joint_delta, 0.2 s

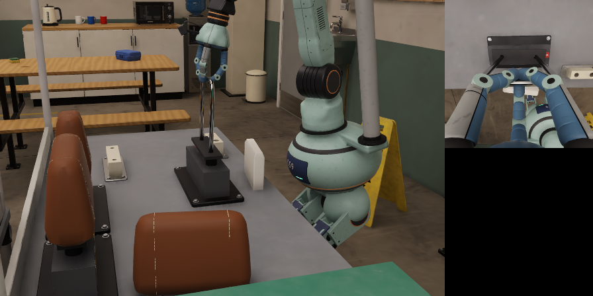R joints -23 -3 99 -12 62 153, 424 143 327, 24 -1 -97, -58 -81 -13, 5, tips 0 -7 146, 5 3 146, -15 9 146. Torso joints 181. Base. Camera 853 1421 566, -34 -89 -31, -94 35 1

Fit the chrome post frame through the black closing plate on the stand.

R503501505500493497496t500510495i486493492m514491492 B500500500
